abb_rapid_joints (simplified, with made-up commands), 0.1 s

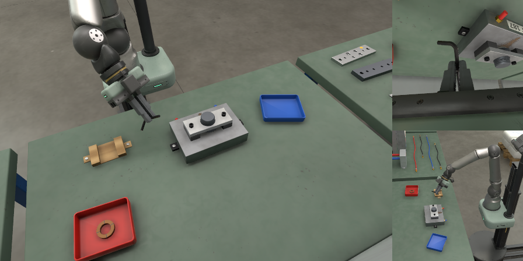R joints -5 5 -15 121 53 34 -79, 540 8 984, 55 33 -76, -49 87 2, 5. Torso joints 406. Camera 990 -27 1443, -59 22 -77, 39 92 -4
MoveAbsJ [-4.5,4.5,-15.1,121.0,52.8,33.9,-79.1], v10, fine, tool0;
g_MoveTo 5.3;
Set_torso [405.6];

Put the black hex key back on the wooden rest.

MoveAbsJ [-1.5,4.6,-16.1,123.7,48.1,30.3,-100.5], v400, fine, tool0;
g_MoveTo 0.0;
